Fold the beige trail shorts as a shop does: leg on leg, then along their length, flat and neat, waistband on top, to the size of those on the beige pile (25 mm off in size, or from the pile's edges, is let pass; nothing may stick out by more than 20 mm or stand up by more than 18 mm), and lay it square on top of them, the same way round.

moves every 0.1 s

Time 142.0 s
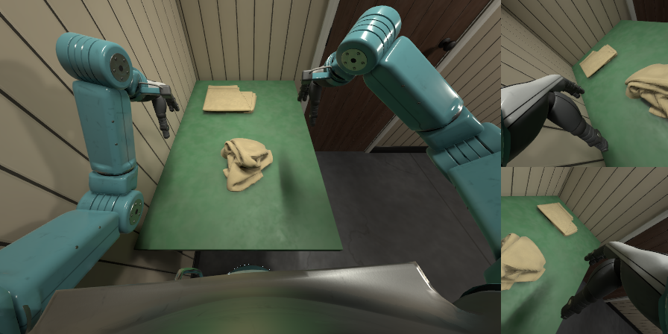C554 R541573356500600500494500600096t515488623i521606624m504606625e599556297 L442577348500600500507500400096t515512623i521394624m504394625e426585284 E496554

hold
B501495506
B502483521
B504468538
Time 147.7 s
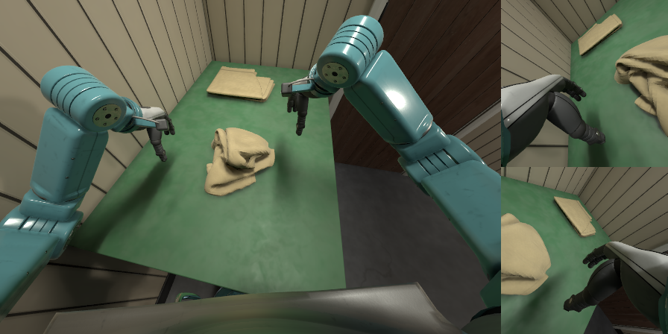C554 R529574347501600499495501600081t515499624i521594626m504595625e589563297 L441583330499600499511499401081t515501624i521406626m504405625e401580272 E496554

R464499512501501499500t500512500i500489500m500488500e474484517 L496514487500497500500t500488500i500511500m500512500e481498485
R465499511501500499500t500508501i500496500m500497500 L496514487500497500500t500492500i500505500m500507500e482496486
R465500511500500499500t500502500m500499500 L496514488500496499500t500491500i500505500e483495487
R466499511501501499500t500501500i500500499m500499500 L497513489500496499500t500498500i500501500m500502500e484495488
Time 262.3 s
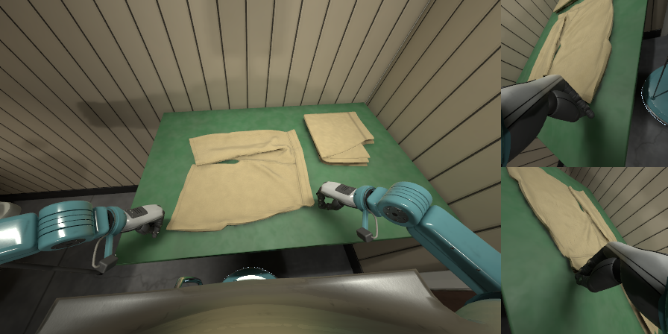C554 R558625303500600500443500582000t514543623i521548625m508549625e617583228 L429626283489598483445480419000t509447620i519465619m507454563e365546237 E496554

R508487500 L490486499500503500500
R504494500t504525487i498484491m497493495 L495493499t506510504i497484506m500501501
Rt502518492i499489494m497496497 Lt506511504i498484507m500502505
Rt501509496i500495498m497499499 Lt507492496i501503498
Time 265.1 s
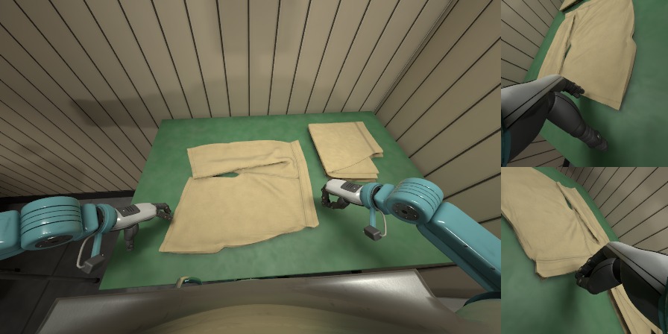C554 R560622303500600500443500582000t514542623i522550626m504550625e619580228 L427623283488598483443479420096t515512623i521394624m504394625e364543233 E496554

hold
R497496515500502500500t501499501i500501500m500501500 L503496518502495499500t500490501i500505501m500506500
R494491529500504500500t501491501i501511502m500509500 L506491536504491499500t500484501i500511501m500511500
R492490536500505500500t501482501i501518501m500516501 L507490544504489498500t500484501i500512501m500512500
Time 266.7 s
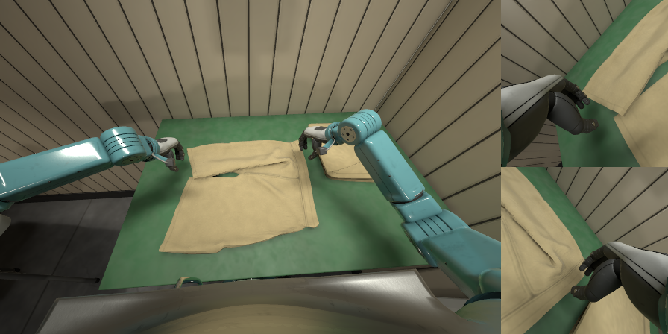C554 R551615352500600499466501594035t515522624i521572625m504572625e597590271 L436616341501600500495500400035t515478624i521430626m504428625e378557267 E496554

R496502529501504500500 L503502531501491500500i500498500
R496503528501504500500 L502503529501491500500
R496504528501504500500 L502504529500491500500e519503520
R497506527500504500500 L503505528500491500500e520502520
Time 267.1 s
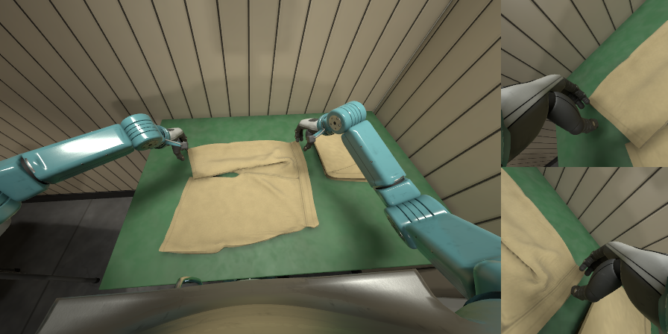C554 R549617364500600500472500596035t515522624i521572625m504572625e590589279 L437617353501600500509499400035t515478624i521428626m504428625e386559276 E496554

R497506527500504500500 L503506527500491501500
R497508526501504500500 L502508526501491501500
R497508526501504500500 L502508525501491500500
R497509526500504500500 L501510524500491500500
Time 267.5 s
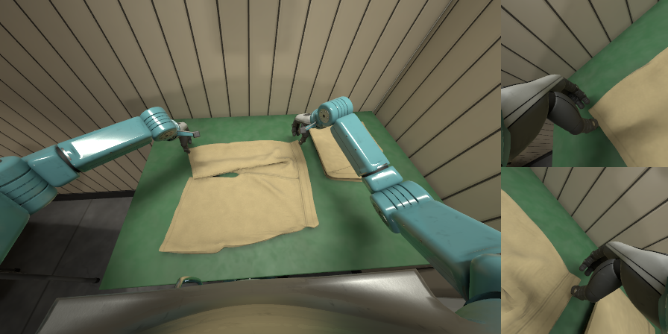C554 R548620375500600500477500597035t515522624i521572625m504572625e583586286 L438621364501600500522500402035t515478624i521428626m504428625e395561283 E496554

R498509524500504500500 L501509522500492500500
R499506514 L501506513501495500500
R500502504 L500502504
R499500500
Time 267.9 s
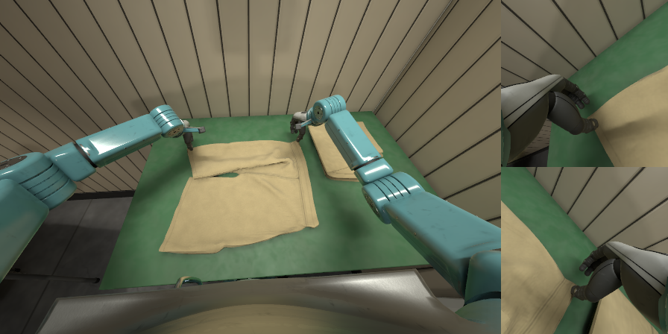C554 R548622381500600500480500598035t515522624i521572625m504572625e578584290 L438623369501600500528500404035t515478624i521428626m504428625e401563287 E496554

hold
R500501500 L500501500
R500505500501499500500 L500505501
R499510500501498500500 L500510501
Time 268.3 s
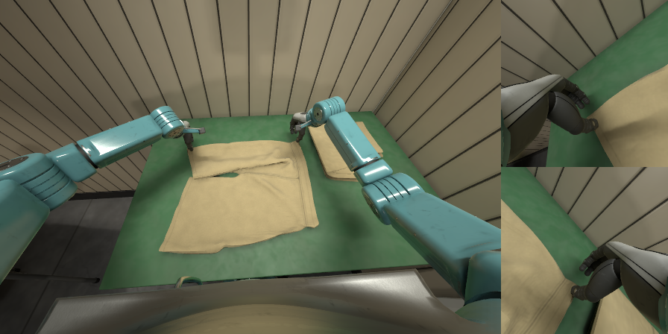C554 R548624381500600501479499598035t515522624i521572625m504572625e578584290 L438624369501600500528500404035t515478624i521428626m504428625e402563287 E496554

R499514499500498500500 L500513501
R499514499500498500500 L499513501
R499513499500497500500 L500513501
R499512500 L500512501
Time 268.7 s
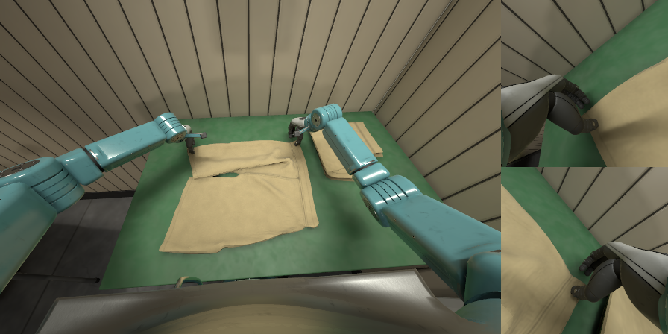C554 R547629380500600500475500597035t515522624i521572625m504572625e577585289 L438630370501600500528500404035t515478624i521428626m504428625e403566287 E496554

R500508500500499500500 L500508501
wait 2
R500500500
hold
R500501500 L500501500
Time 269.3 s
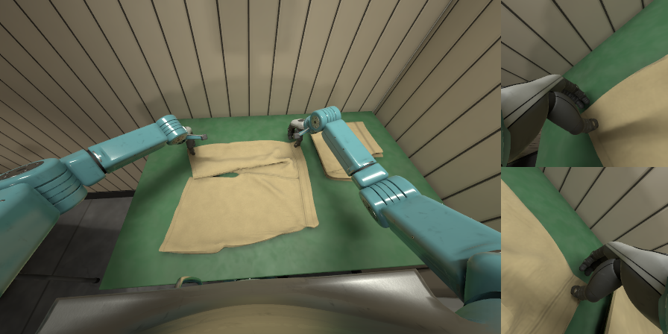C554 R547631380500600501475499597035t515522624i521572625m504572625e577585289 L438631370500600500528500404035t515478624i521428626m504428625e404567287 E496554

R500501500 L500502500
R500502500 L500502500
L500502500
R500501500 L500502500
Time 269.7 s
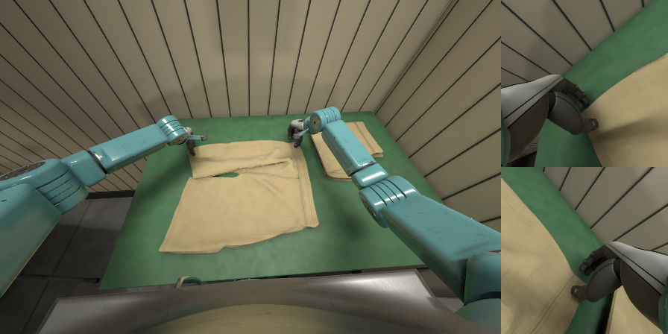C554 R547631380500600501475499597035t515522624i521572625m504572625e577586289 L438632370500600500528500404035t515478624i521428626m504428625e404567287 E496554

R500501500 L500503500
hold
R500502500t500502500i500498500m500497500 Lt500497500i500504500m500503500
Rt500504500i500496500m500495500 Lt500495500i500506500m500505500
Ri500496500m500495500
